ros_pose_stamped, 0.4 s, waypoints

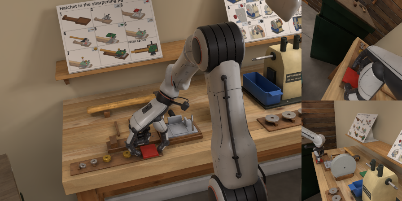R 324 -369 17, 0 1 -100, 95 31 0, 36, tips 22 27 165, 22 106 166, 8 62 105, -14 57 94, -31 55 84. Base. Camera 142 664 743, 13 -88 -45, -99 -10 -10
pose: {position: {x: 0.3238, y: -0.3692, z: 0.0169}, orientation: {x: -0.586, y: -0.810, z: -0.005, w: 0.004}}
gripper: {position: 0.0362}
thumb: {thumb_x: 0.0217, thumb_y: 0.0265, thumb_z: 0.1650}
index: {index_x: 0.0217, index_y: 0.1064, index_z: 0.1661}
middle: {middle_x: 0.0084, middle_y: 0.0616, middle_z: 0.1054}
ring: {ring_x: -0.0143, ring_y: 0.0572, ring_z: 0.0938}
little: {little_x: -0.0306, little_y: 0.0553, little_z: 0.0845}
base: {forward: 0.0000, left: 0.0000, turn_left: 0.000}

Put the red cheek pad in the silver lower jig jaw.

pose: {position: {x: 0.3232, y: -0.3693, z: 0.0024}, orientation: {x: -0.586, y: -0.810, z: -0.003, w: 0.001}}
gripper: {position: 0.0280}
thumb: {thumb_x: 0.0228, thumb_y: 0.0327, thumb_z: 0.1549}
index: {index_x: 0.0227, index_y: 0.1015, index_z: 0.1569}
middle: {middle_x: 0.0084, middle_y: 0.0616, middle_z: 0.1055}
ring: {ring_x: -0.0146, ring_y: 0.0570, ring_z: 0.0939}
little: {little_x: -0.0302, little_y: 0.0549, little_z: 0.0848}
base: {forward: 0.0001, left: 0.0002, turn_left: 0.000}
